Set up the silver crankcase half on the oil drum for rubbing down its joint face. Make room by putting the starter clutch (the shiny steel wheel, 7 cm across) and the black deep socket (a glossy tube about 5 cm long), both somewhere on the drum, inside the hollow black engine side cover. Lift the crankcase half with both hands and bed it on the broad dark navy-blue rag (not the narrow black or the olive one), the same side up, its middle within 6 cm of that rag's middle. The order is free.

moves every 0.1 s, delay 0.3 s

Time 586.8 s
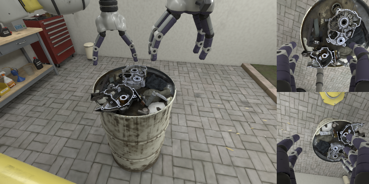C541 R540556379496600508401497487175t529399734i529599735m471600735r471401735e623491286 L468584425500600499598500519202t529617735i529383734m471383734r471617735e376518356

R484530523513489508500t500508500i500489500m500489500r500511500e525521502 L525523524
R485528523514489508500t500508500i500488500m500488500r500512500e525523503 L524522523
R483529523514489508500t500509500i500488500m500488500r500512500e526526503 L524523524
R485531523514489508500t500509500i500488500m500488500r500512500e524528504 L524524524
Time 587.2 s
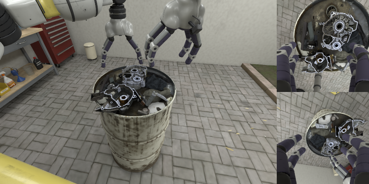C541 R533567388487597522404494472152t529408735i529585735m471585735r471415735e630498288 L477593434500600498598500519202t529617735i529383734m471383734r471617734e389523361

R485531523513489508500t500510500i500488500m500488500r500512500e523530504 L522521522
R485530523514489509500t500510500i500488500m500488500r500512500 L520518519
R485529524514490509500t500510500i500488500m500488500r500512500 L516514516
R484531524514490508500t500510500i500488500m500488500r500512500 L513513514
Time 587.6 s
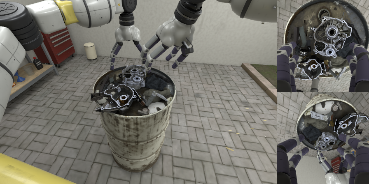C541 R526579399474589536411492455126t529419735i529570735m471570735r471430735e638510291 L487603444500600498598501519202t529617735i529383734m471383734r471617735e404529365

R485531524514490508500t500511500i500488500m500488500r500512500e515537507 L510509511
R485530523513489508500t500512500i500488500m500488500r500512500e514540507 L507507507
R487528522513490507500t500512500i500488500m500488500r500512500e512539506 L504503504
R488525520512492507500t500512500i500488500m500488500r500512500e509538506
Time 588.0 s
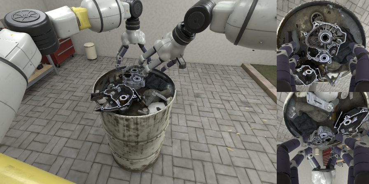C541 R519592409459579546420493441098t529432735i529555735m471556735r471445735e643524294 L494609450500600499598500519202t529617735i529383734m471383734r471617734e413533366

R489522516510493506500t500512500i500489500m500489500r500511500
R492518514508494505500t500512500i500495500m500495500r500505500
R495513512506496504500t500512500i500497500m500496500r500503500
R496509508505498503500t500502499i500495499m500495499r500505499
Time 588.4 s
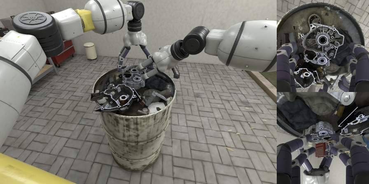C541 R512602418446567551429497429067t529448735i529540735m471541735r471460735e646540298 L495610451500600500598500519202t529617735i529383734m471383734r471617735e414534366

R497504504t500510497i500482495m500482495r500518495
Rt500504499i500496499m500496499r500504499
R500499500500500500500t500514497i500486495m500486495r500514495 L500500500
R501500500t500500502i500510503m500510503r500490503
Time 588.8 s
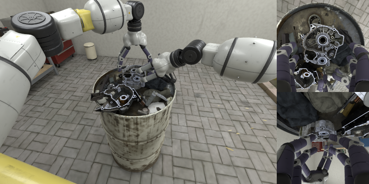C541 R510607423440561552434500425049t529459734i529534734m471534734r471466734e647547299 L495610452500600500598500519202t529617735i529383734m471383734r471617735e414534366

hold
R500501500 L500501500
R499504501500499500500 L500508500500501500500
R498508502500498500500 L500516500500502500500
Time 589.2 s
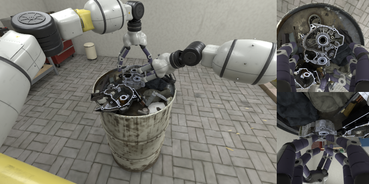C541 R510607423440560553434500425034t529468733i529528733m471528733r471472733e647548299 L495610452500600500598500519202t529617735i529383734m471383734r471617735e414534366

R497513503500498500500 L500521500
R497515504501497500500e497511503 L500520500500501500500
R497515503 L500518499500501500500e498507502
R497515503500498501500 L501518500e498505501
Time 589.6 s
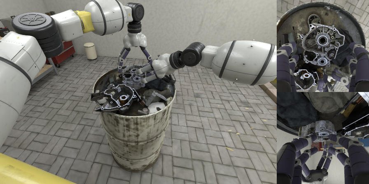C541 R509609423439561551435500424045t529465735i529535735m471535735r471465735e646551300 L495614452500600500599500517202t529617735i529383734m471383734r471617735e413536367

R497513503 L501516500
R498512503500499500500 L500513500
R498510502 L500508500
R498509502 Lt500494500i500506500m500506500r500494500
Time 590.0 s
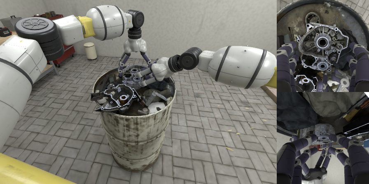C541 R508616424437560549438500422045t529465735i529535735m471535735r471465735e645556301 L495622452500600500599500516202t529617735i529383734m471383734r471617735e413539368

R498509502500500500500 Lt500488500i500512500m500512500r500488500
R498509502 Lt500489500i500512500m500512500r500488500
R498509502 Lt500492500i500506500m500511500r500489500
R498507501 Lt500505500i500498500m500498500r500489499
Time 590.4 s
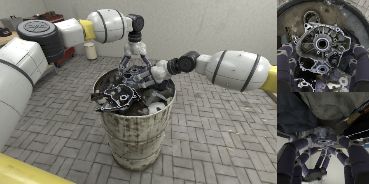C541 R507620425437560549439500421045t529465735i529535735m471535735r471465735e644559302 L495625452500600500599500516200t529613735i529388735m471388735r471612735e412540368

R499504501 Lr500489500
Lr500489500
L500500500r500488500
Rt500506500i500494500m500494500r500506500 Lr500488500
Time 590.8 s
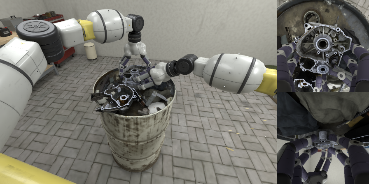C541 R506623426437560549439500421045t529465735i529535735m471535735r471465735e643561302 L495625452500600500599500516194t529610734i529391734m471391734r471596735e412540368

Rt500503499i500496499m500496499r500504499 Lr500488500
Rt500512496i500482494m500482494r500517494 Lt500483503i500519505m500519505r500486501
Rt500512496i500481494m500481494r500519494 Lt500470504i500539506m500538506r500470499
Rt500506499i500488497m500491498r500509498 Lt500463504i500554505m500554505r500455496
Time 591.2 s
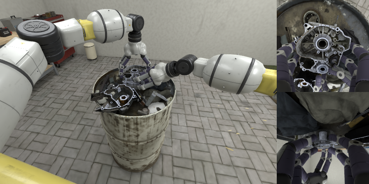C541 R506624426437560549439500421039t529468735i529532735m471532735r471468735e643561303 L495625452500600500599500516197t529612734i529390734m471390734r471582735e412540368

Rt500504500i500493499m500498501r500502501
Rt500506499i500491498m500499501r500501501
Rt500508498i500488497m500496499r500504499
Rt500509497i500486496m500494498r500506498
